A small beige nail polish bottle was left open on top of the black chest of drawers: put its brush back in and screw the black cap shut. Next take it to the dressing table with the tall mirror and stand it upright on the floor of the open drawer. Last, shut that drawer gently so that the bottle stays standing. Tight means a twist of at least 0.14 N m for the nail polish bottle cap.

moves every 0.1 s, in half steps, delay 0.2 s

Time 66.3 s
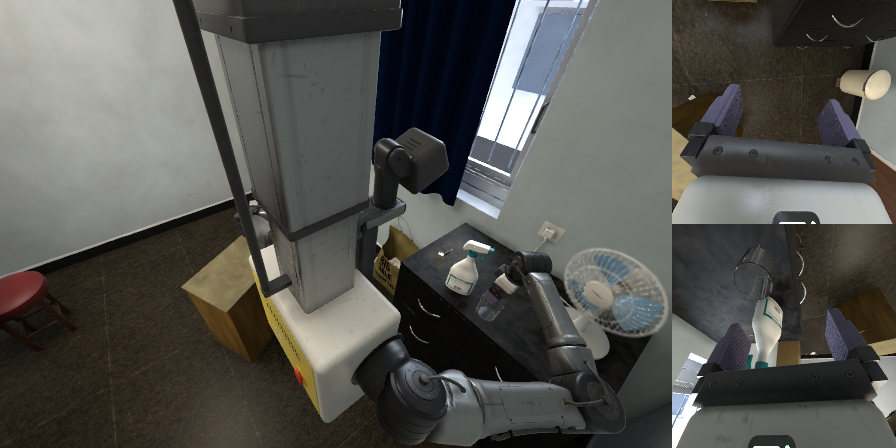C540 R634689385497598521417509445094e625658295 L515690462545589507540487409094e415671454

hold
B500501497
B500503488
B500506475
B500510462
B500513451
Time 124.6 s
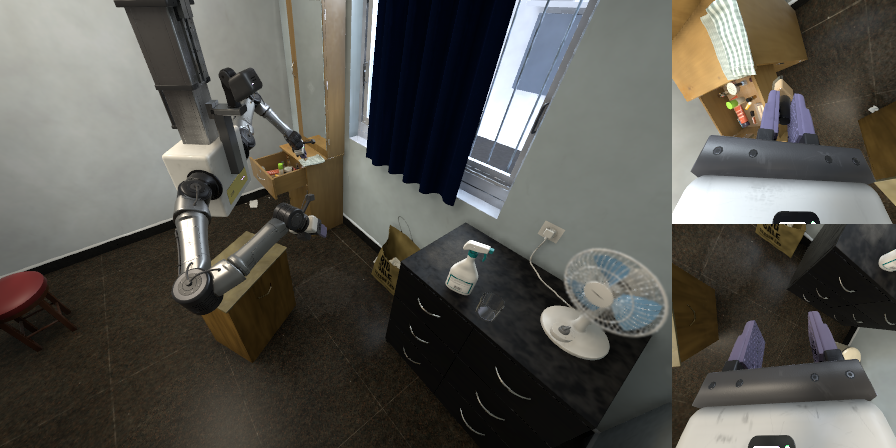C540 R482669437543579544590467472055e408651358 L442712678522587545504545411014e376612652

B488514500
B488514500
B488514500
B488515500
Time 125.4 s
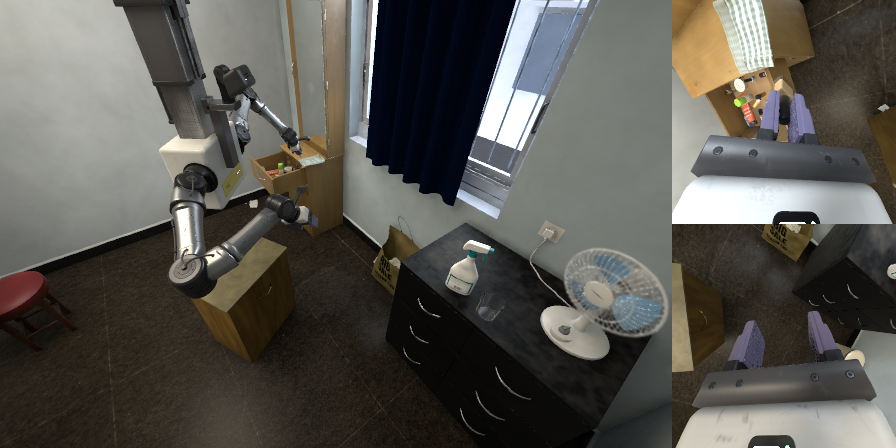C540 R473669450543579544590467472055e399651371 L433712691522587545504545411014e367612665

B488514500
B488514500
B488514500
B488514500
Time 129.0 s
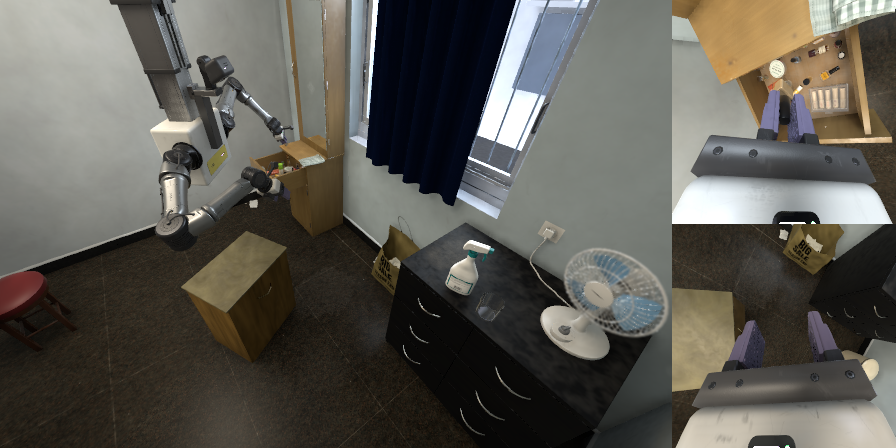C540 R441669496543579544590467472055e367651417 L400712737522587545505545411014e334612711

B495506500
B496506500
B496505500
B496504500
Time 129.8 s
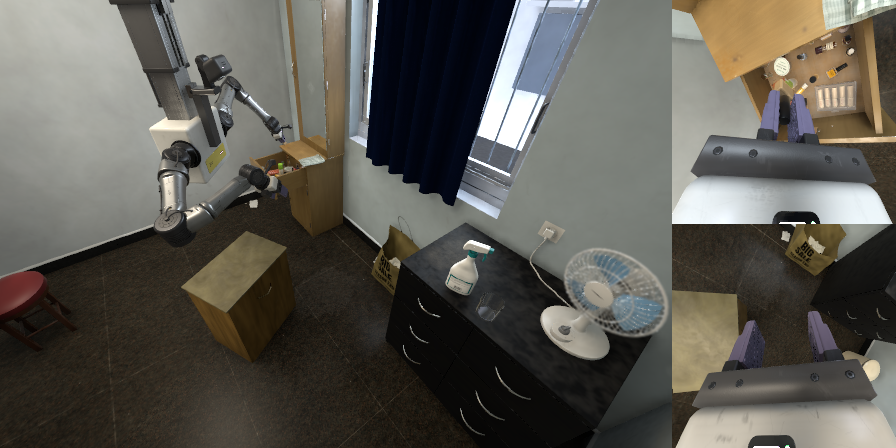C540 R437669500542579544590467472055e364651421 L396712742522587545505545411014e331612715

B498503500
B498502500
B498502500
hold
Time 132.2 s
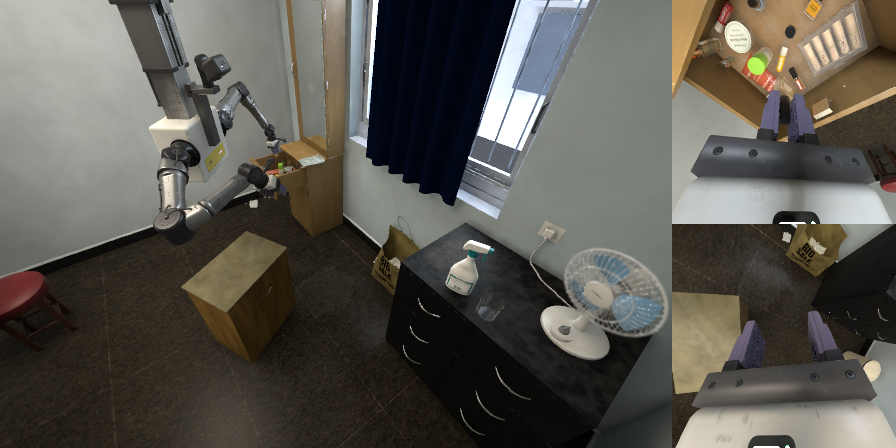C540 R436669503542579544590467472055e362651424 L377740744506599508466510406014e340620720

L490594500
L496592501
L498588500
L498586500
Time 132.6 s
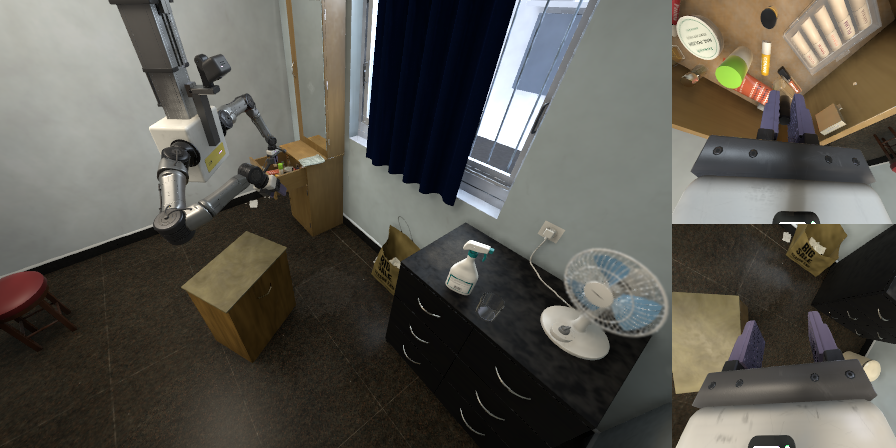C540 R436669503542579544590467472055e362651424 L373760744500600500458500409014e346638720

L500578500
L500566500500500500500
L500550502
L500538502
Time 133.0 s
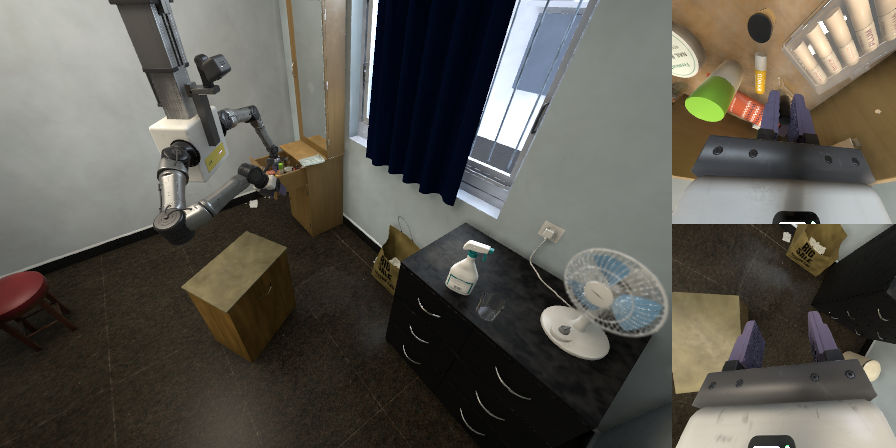C540 R436669503542579544590467472055e362651424 L373779743500600500458500409014e352658717

L500524502
L502514500
L500506500
L500502500
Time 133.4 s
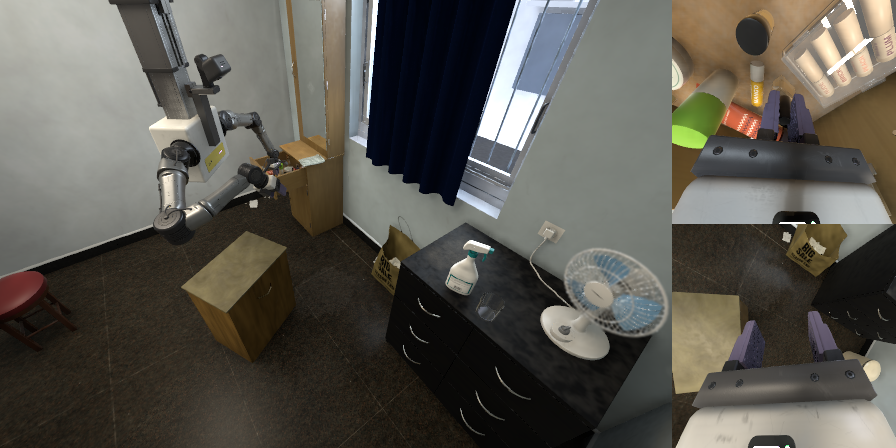C540 R436669503542579544590467472055e362651424 L373785744500600500458500409014e353665714

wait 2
L500502500
L500504500
L500508500
L500508500
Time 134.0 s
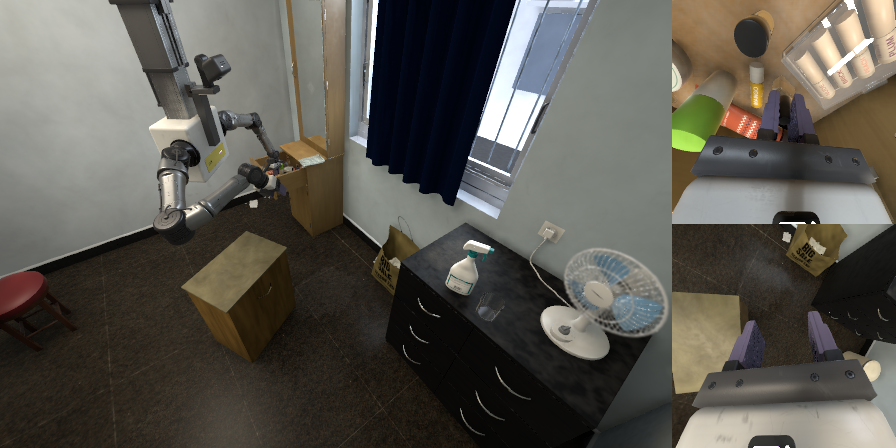C540 R436669503542579544590467472055e362651424 L373785744500600500458500409014e353665714

L500510500
L500508500
L500510500
L500500500
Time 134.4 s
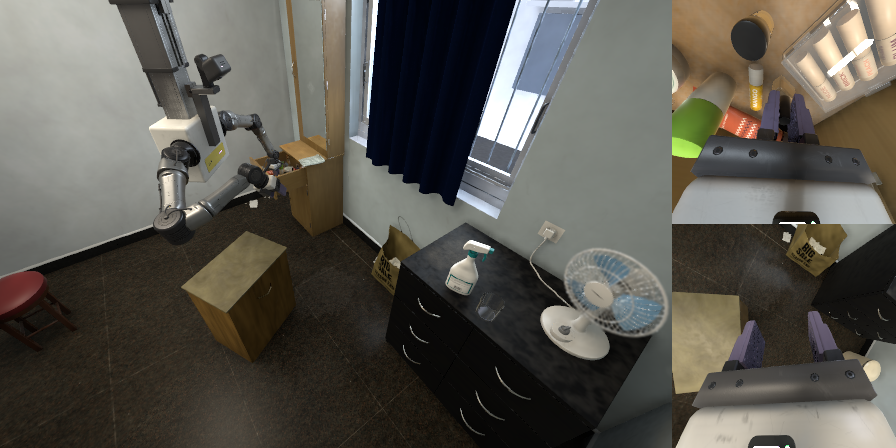C540 R436669503542579544590467472055e362651424 L373787744500600500458500409014e353667714

hold
hold
hold
hold
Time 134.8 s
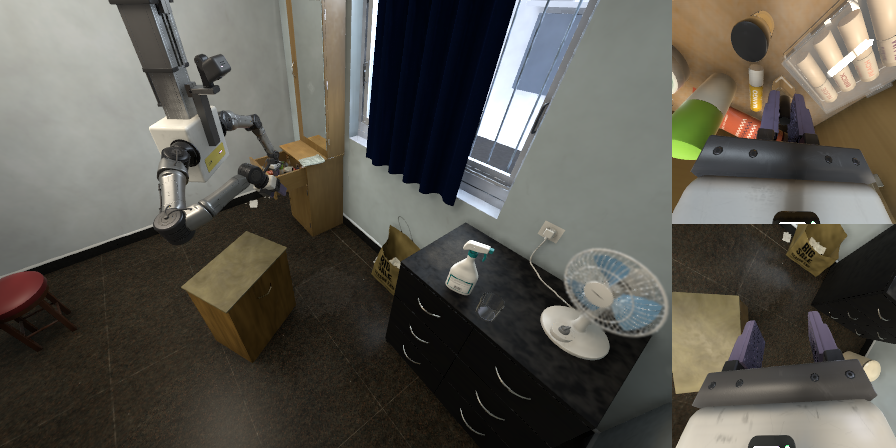C540 R436670503542579544590467472055e362651424 L373787744500600500458500409014e353668713

hold
L500500500500500500512
hold
hold
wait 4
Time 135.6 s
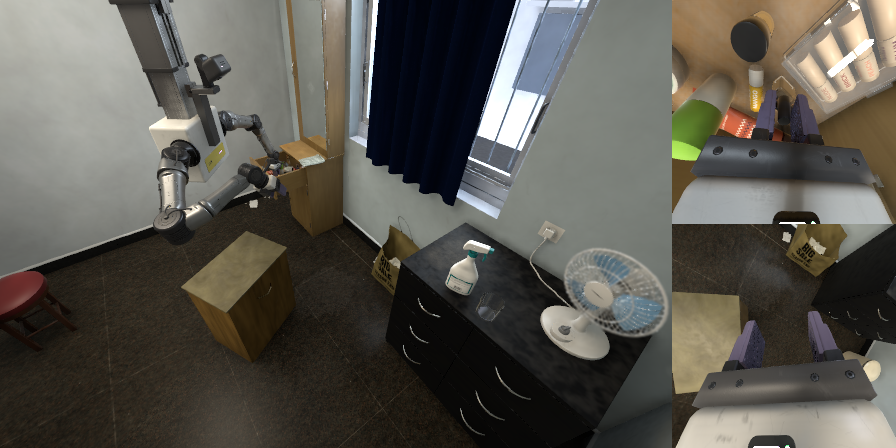C540 R436669503542579544590467472055e362651424 L373787744500600500458500409026e353668713

L500492500
L500480500
L500458500
L502436500
L502416502
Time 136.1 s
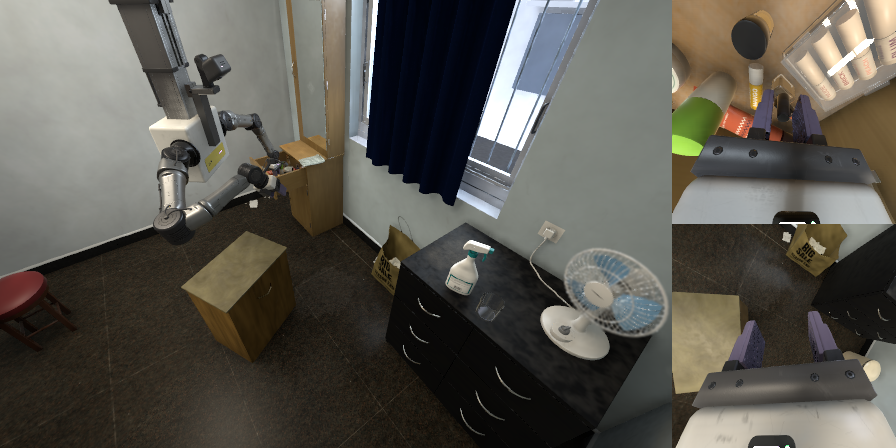C540 R436669503542579544590467472055e362651424 L373785744500600500458500409026e353663715

L500404502
L498398500
L498404500
L502424500
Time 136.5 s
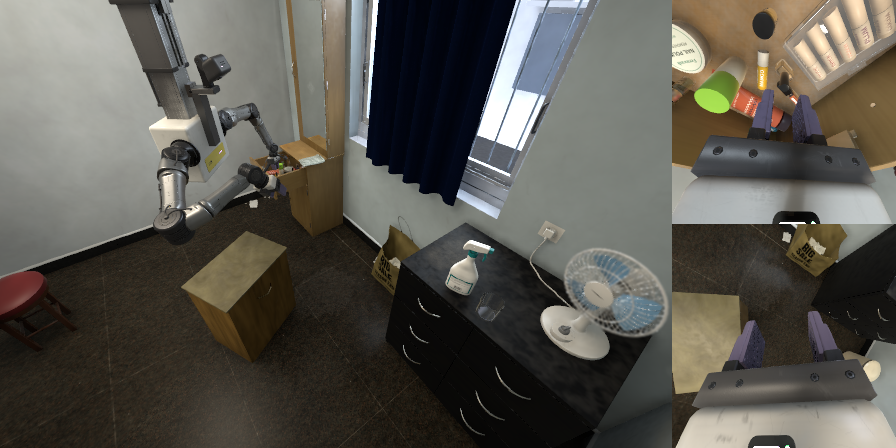C540 R436669503542579544590467472055e362651424 L373769744500600500458501409026e350649719

L502450498
L500476498
hold
hold
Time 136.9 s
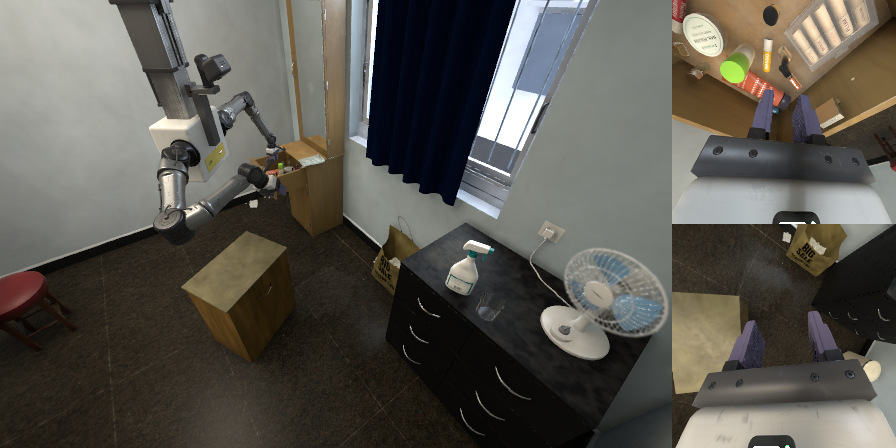C540 R436669503542579544590467472055e362651424 L373753744500600500458500409026e344633721

hold
L495500497500496498474
L487500495501488494500
L473498492505476489500
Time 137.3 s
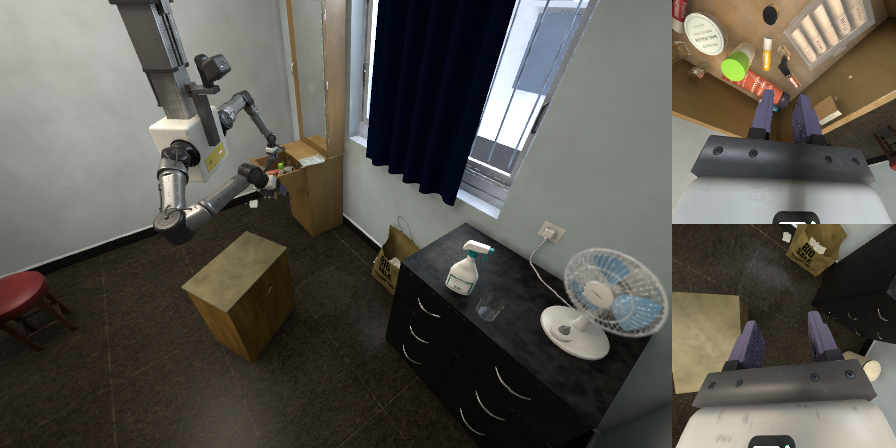C540 R436669503542579544590467472055e362651424 L373752744500600500458500409026e344633721

L461496491505464485500
L450496487507454479500
L444496486509448475500
L440496483509446475500
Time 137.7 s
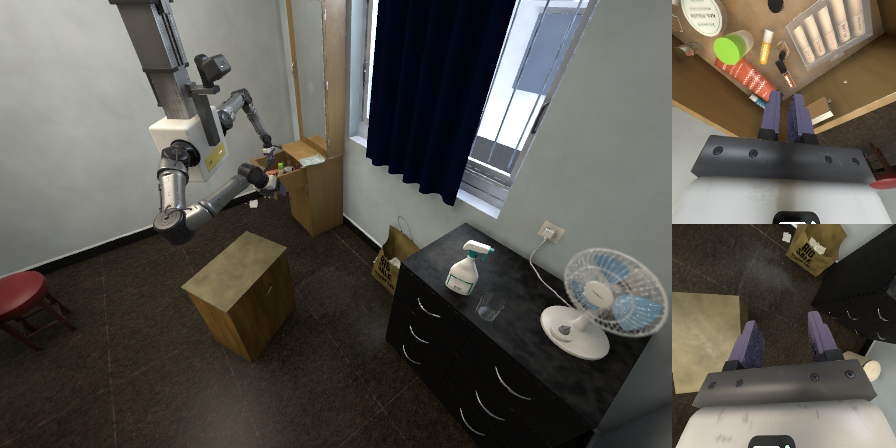C540 R436669503542579544590467472055e362651424 L366752742509600504477506403008e342630721

L440494483509446475500
L440494485510444474500
L437494486508444473500
L438494484508444473500
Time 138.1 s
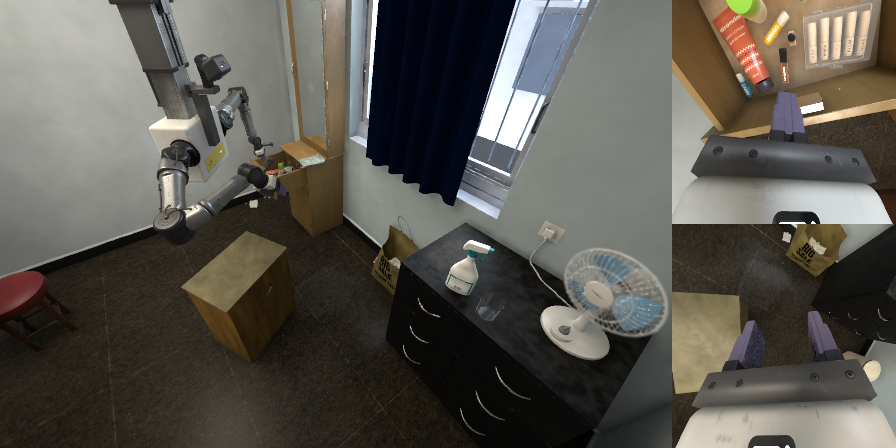C540 R436669503542579544590467472055e362651424 L354751739522596517518514403000e338626720

L438494484509444475500
L437494486509444475500e516522501
L437496486509446475500e528528502
L437500486509448475500e528536502
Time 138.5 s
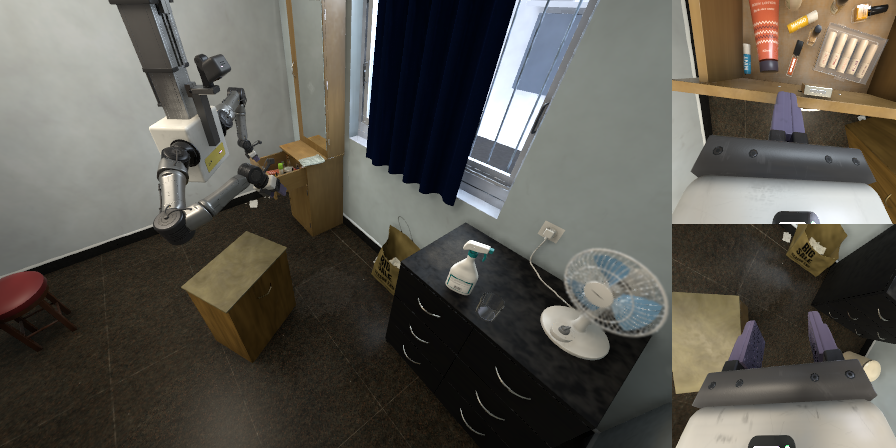C540 R436669503542579544590467472055e362651424 L341749736529589535558512419000e335626720

L441506487509450477500e520548500
L453524492506458481500
L468546495505468487500
L488570499504480493500
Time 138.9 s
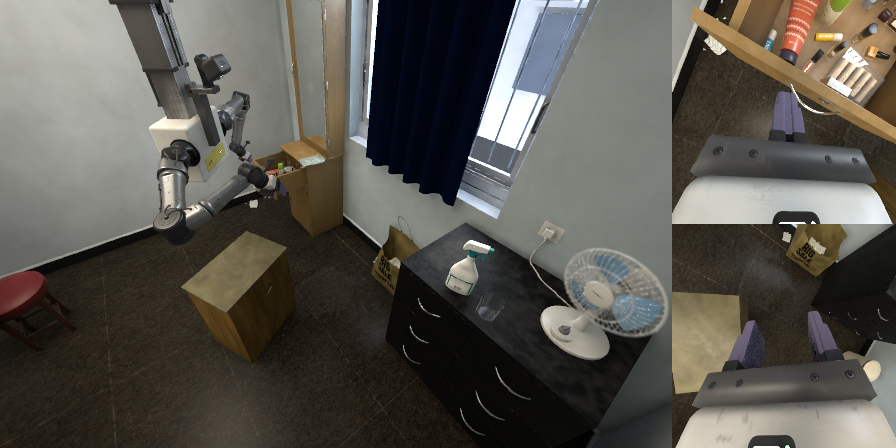C540 R436669503542579544590467472055e362650424 L327751733528581552586503450000e341637721

L502582502503490497500
L512578509500498498500
L518564512
L521542517
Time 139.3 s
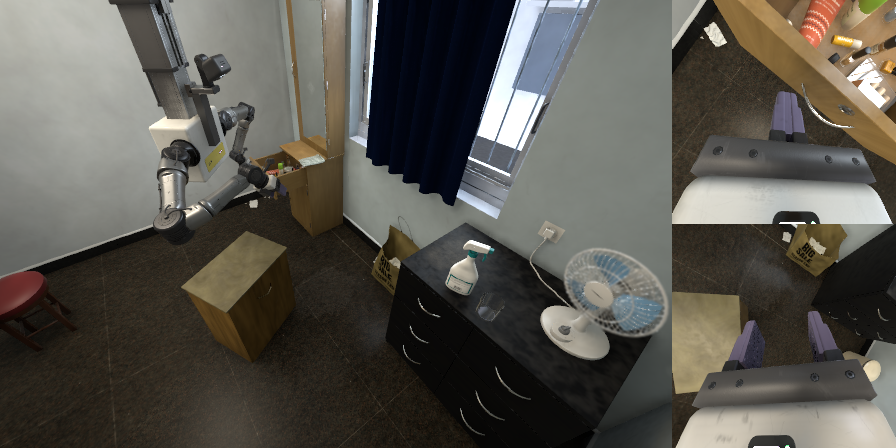C540 R436669503542579544590467472055e362650424 L326766733526579556591500458000e346655718

L523524515
L523512515
L521506515
L525502518
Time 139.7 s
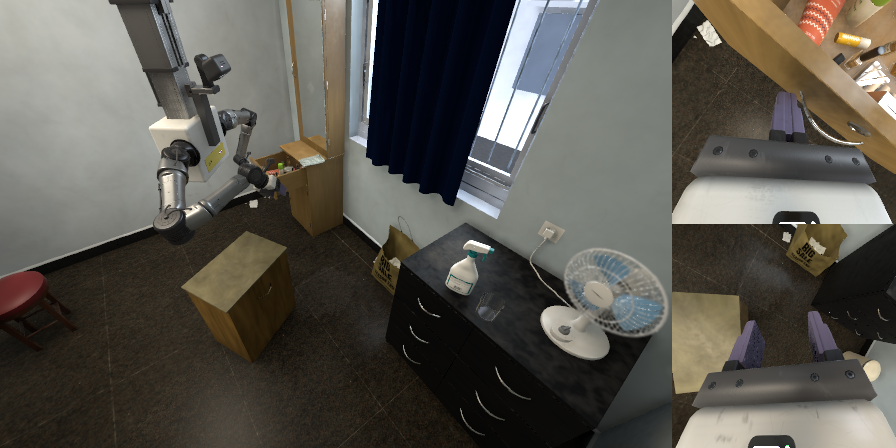C540 R436669503542579544590467472055e362650424 L330773736526579555591500458000e347660717

L530500521
L544500532
L557500539
L564498545
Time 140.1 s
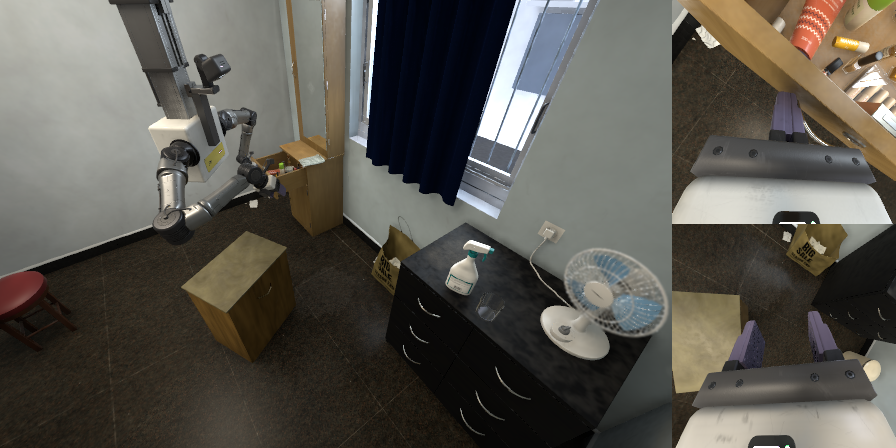C540 R435670503542579544590467472055e362650424 L336773740526579555591500458000e348658717

L566498545
L566498545
L566496543
L566496543
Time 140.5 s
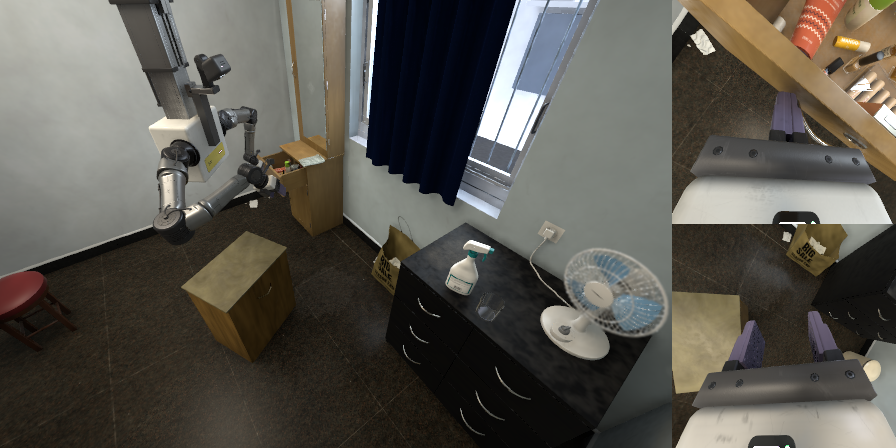C540 R435670503542579544590467472055e362650424 L346773748525579555591500458000e349656718

L566496543
L566496545
L566496543
L566496543
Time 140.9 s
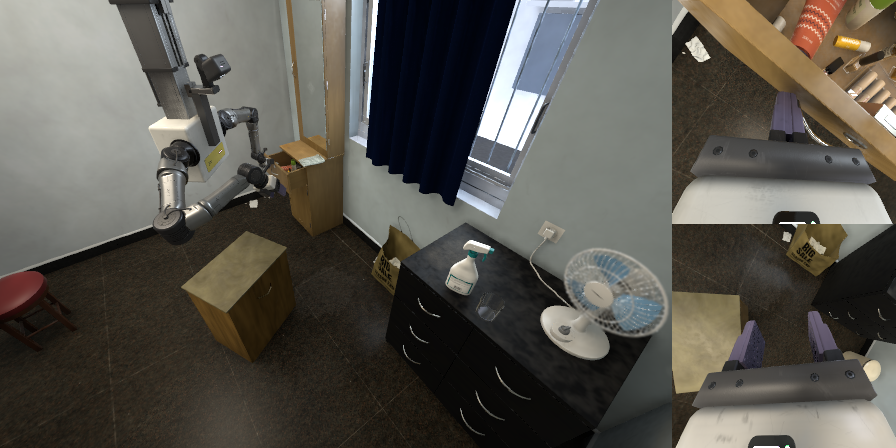C540 R435669503542579544590467472055e362650424 L360773757525580555591500458000e351656717

L566496543
L566496543
L566496543
L564496543
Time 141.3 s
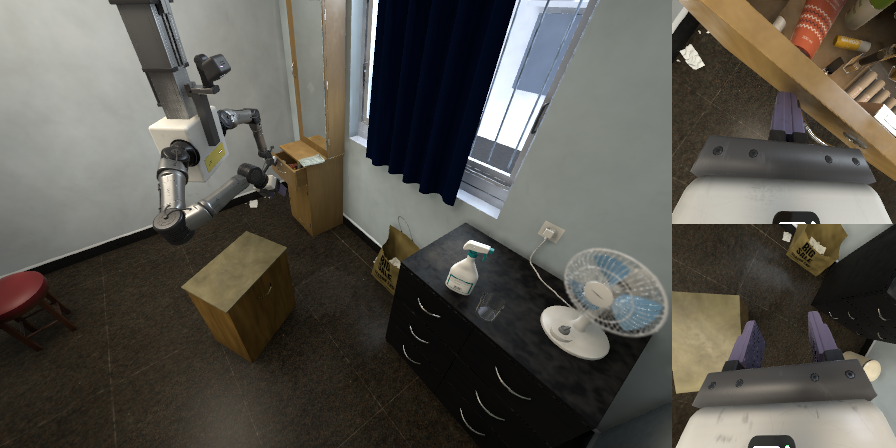C540 R435669503542579544590467472055e362650424 L371773765525580555591500458000e353658717

L561496540
L554496534
L545496528
L535498520
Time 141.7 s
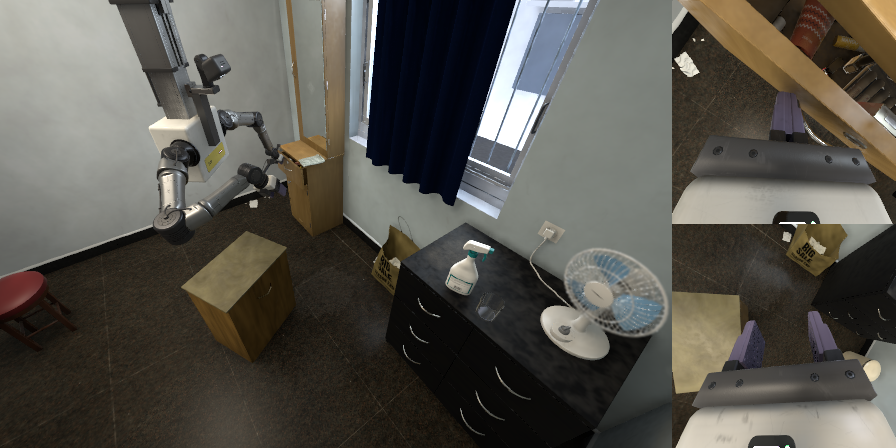C540 R436669503542579544590467472055e362650424 L382773773525580555591500458000e357662714

L526498514
L516498510
L511498505
hold
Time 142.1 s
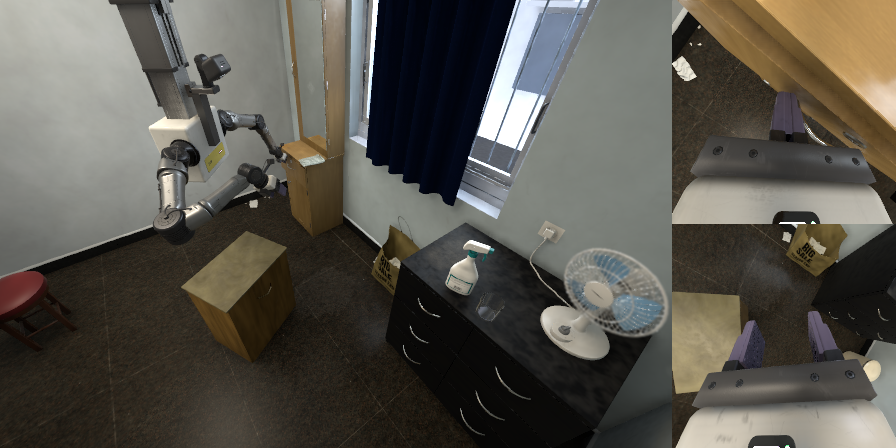C540 R436669503542579544590467472055e362650424 L388773777526579555591500458000e360667712

hold
hold
L507498504
hold
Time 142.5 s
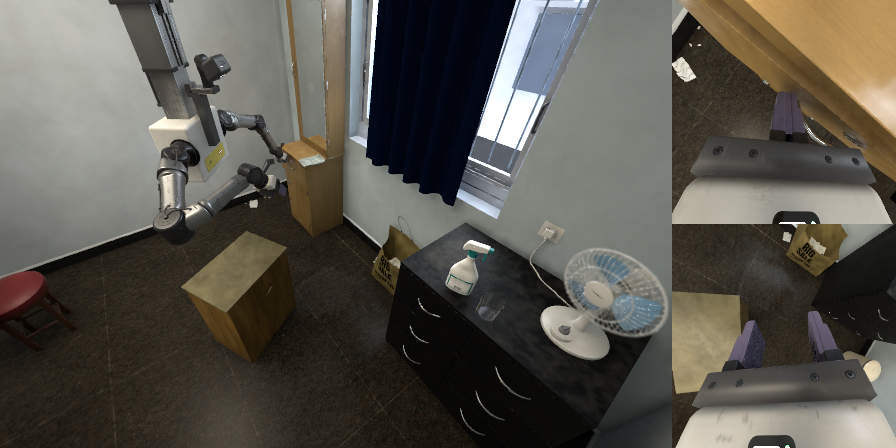C540 R435669503542579544590467472055e362650424 L388773777526579555591500458000e360667712

L507498504
L508498502
L507496504
L509496504
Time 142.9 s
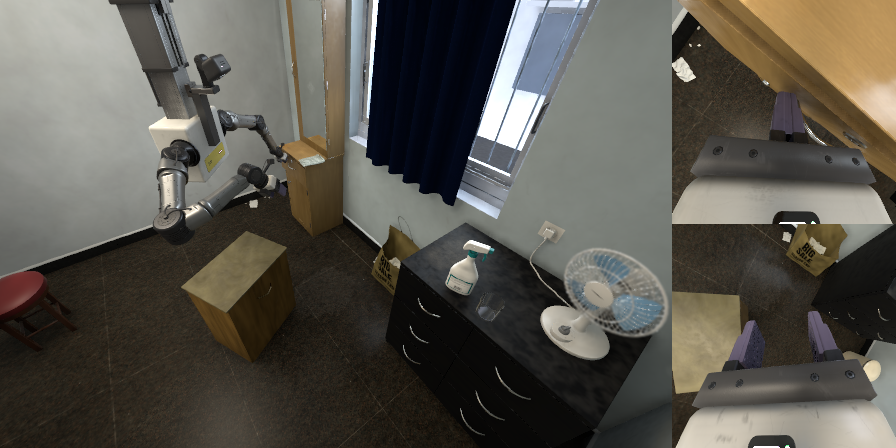C540 R435669503542579544590467472055e362650424 L388773777526579555591500458000e360667712

hold
L509496504
hold
L509496504
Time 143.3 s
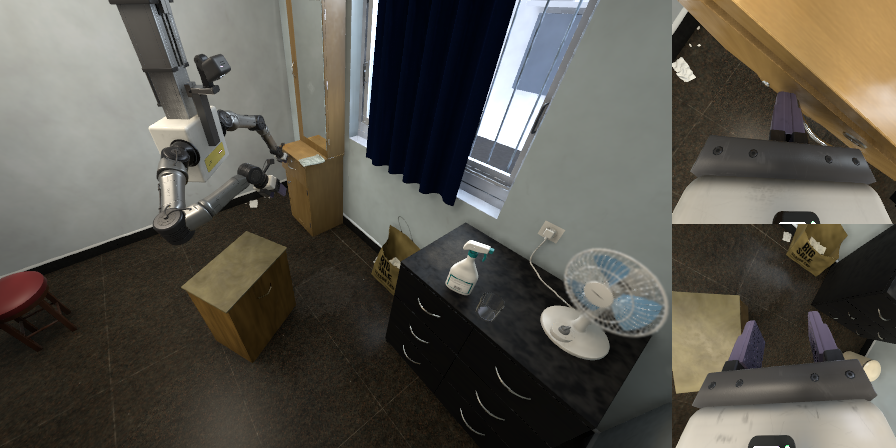C540 R435669503542579544590467472055e362650424 L389773778526579555591500458000e361667712

hold
L509496504
hold
hold
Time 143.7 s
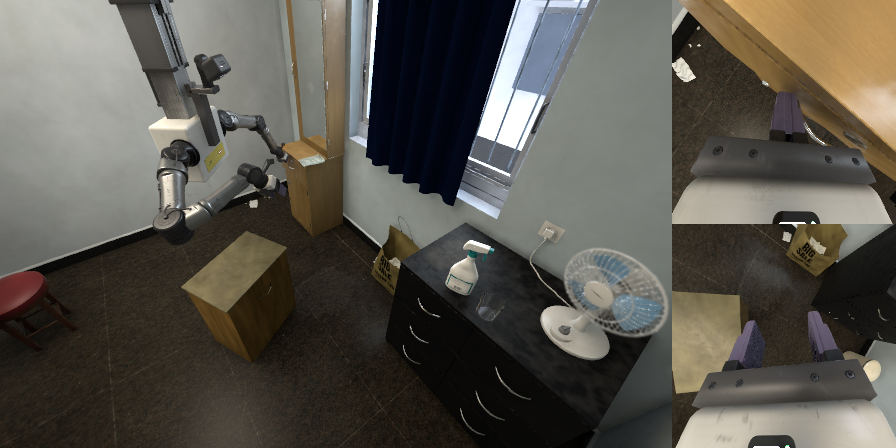C540 R435669503542579544590467472055e362650424 L389773778526579555591500458000e361668712

L507496504
L509496504
L509496504
L511496505
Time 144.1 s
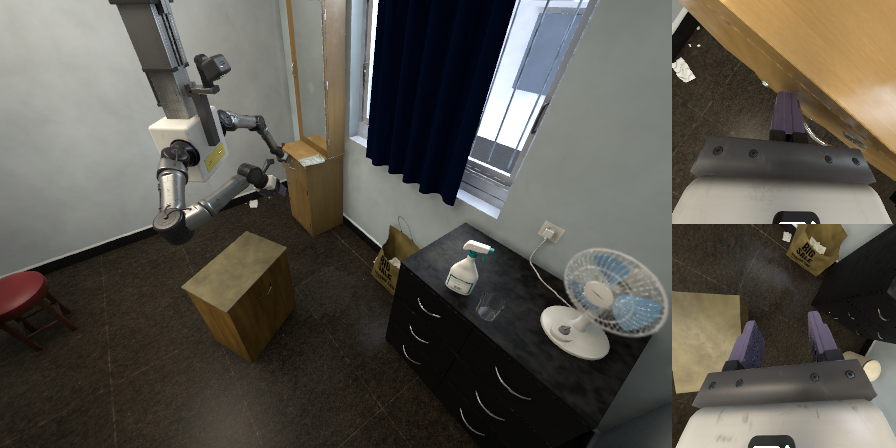C540 R435669503542579544590467472055e362650424 L389773778526579555591500458000e361668712

hold
L511496506
L513496507
L505498503500500500500
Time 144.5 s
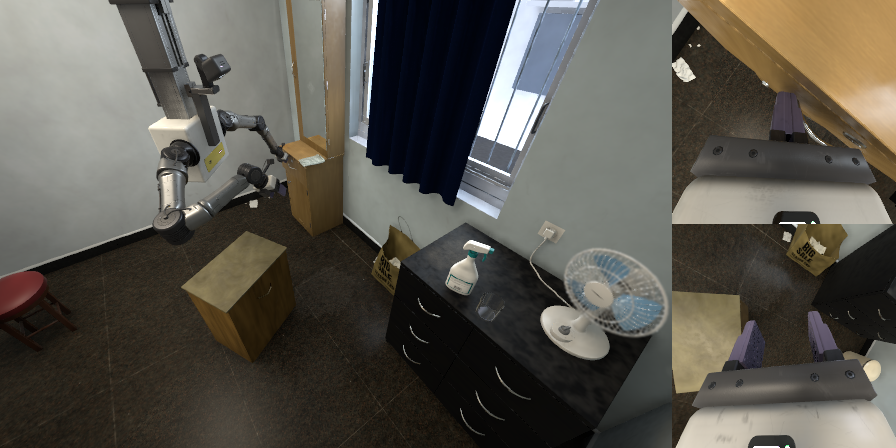C540 R435670503542579544590467472055e362650424 L389773778526579555591500458000e361668712

L506496501
hold
hold
hold
hold
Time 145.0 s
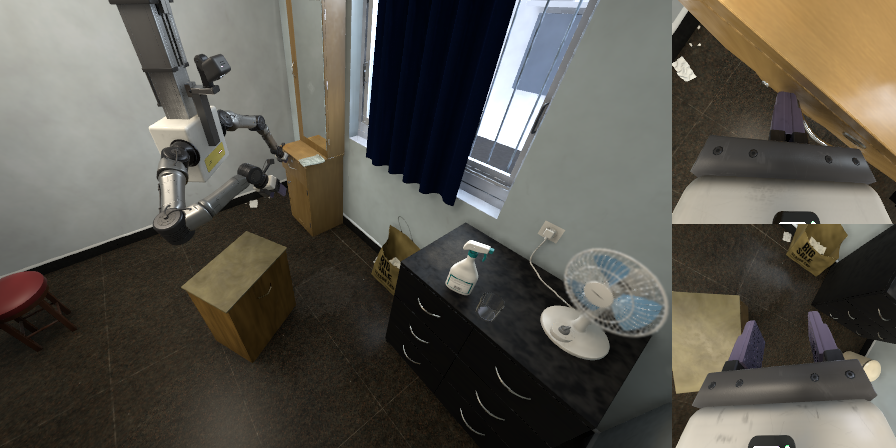C540 R435669503542579544590467472055e362650424 L389773778525580555591500458000e361668712

L498494498502500498500
L492490492
L474484480
L457478470500502500540
L447462464500502500540
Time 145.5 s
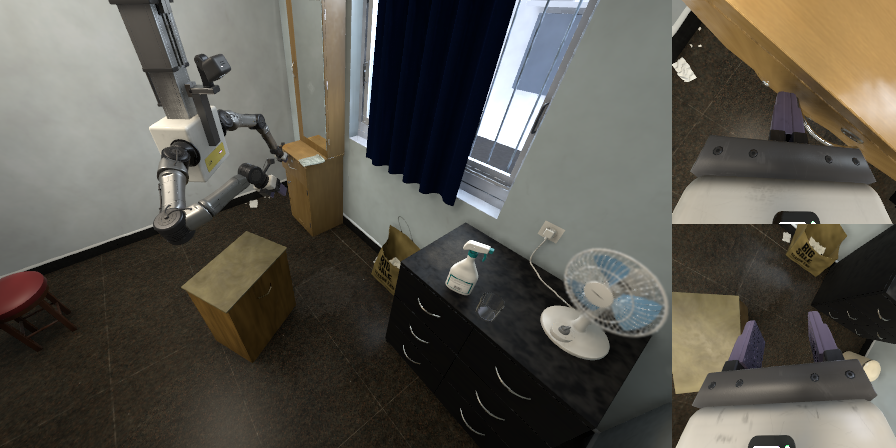C540 R436669503543579544590467472055e362650424 L387771776525579556591500458000e360664713

L443446461500500500540
L441434460500500500540
L445434463500500500540
L459450471498500500540
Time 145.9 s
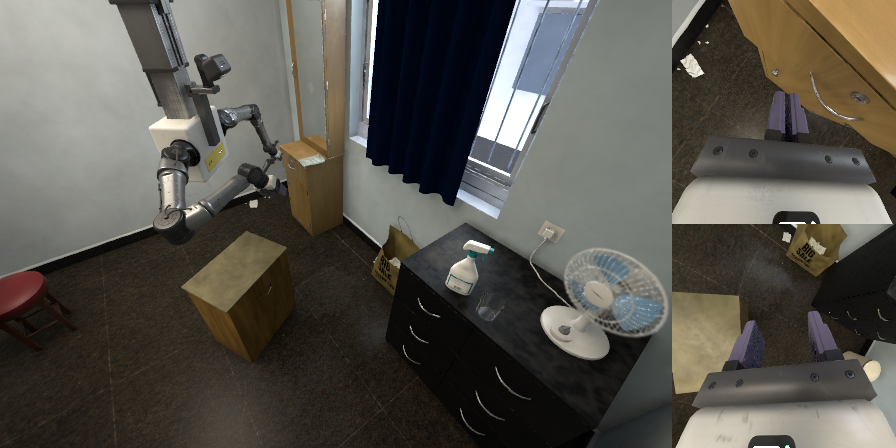C540 R436669503542579544590467472055e362650424 L377763769526579556591500458008e353652718

L476468480498500500538
L490484490
hold
hold
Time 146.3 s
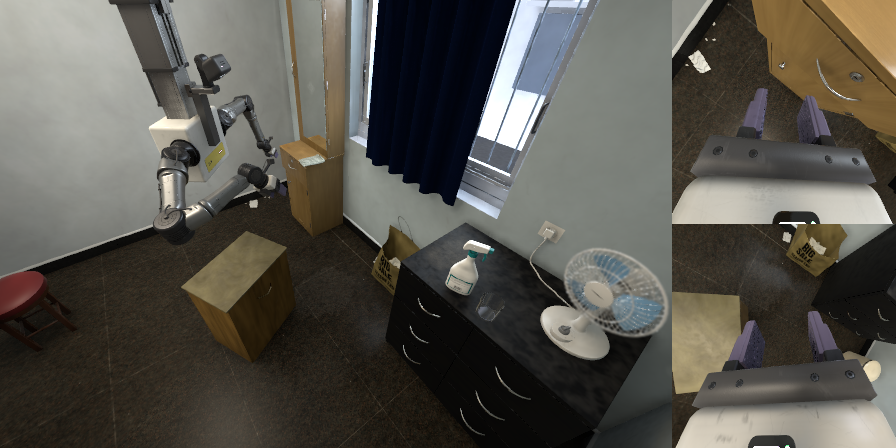C540 R436669503542579544590467472055e362650424 L370753764526579556591500458044e344639720

hold
hold
hold
hold
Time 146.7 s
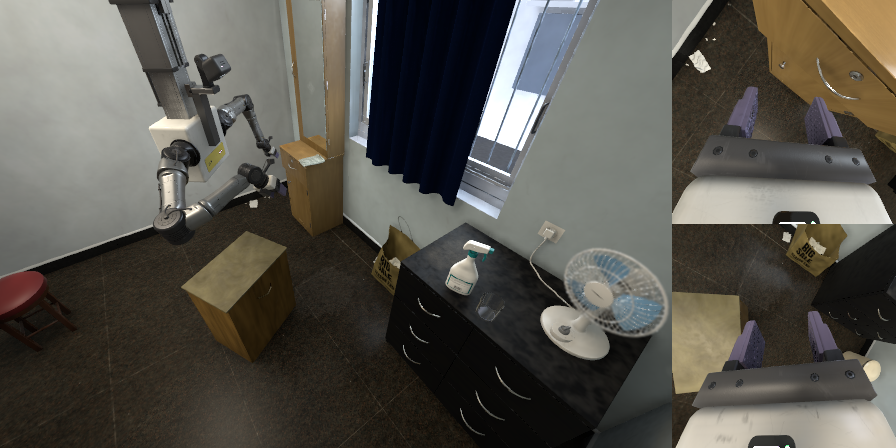C540 R436669503542579544590467472055e362650424 L370753763526579555591500458060e343638721

hold
hold
hold
hold
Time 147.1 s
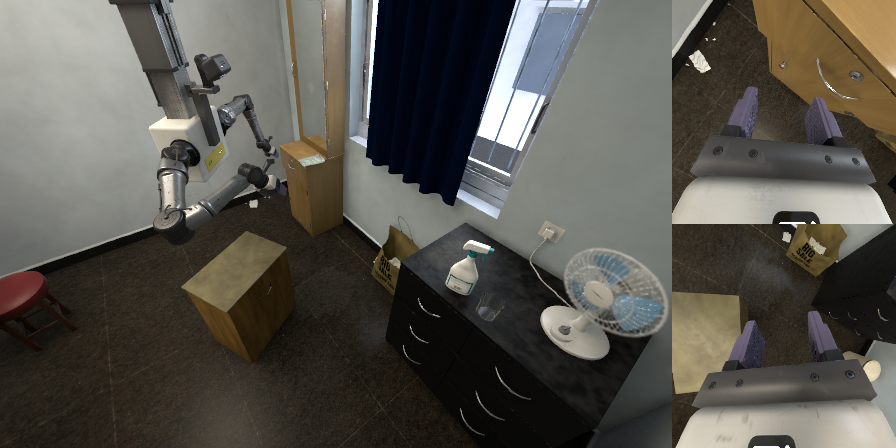C540 R436669503542579544590467472055e362650424 L370753763526579555591500458060e343638721

hold
hold
hold
hold
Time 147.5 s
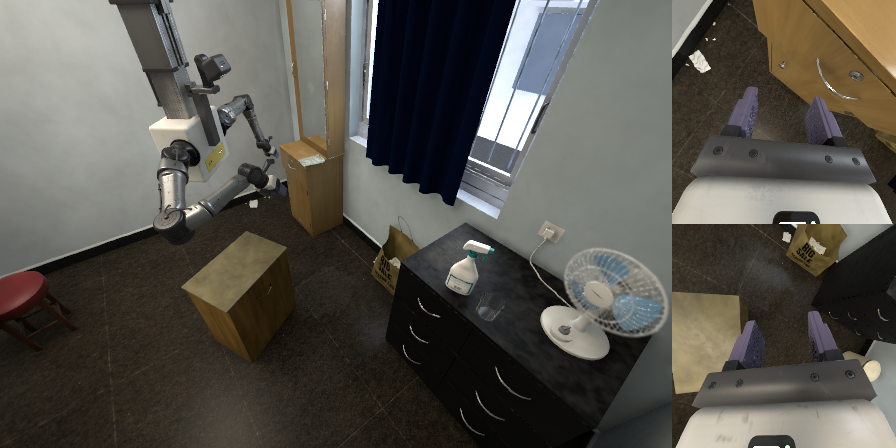C540 R436669503542579544590467472055e362650424 L370753763526579555591500458060e343638721

done
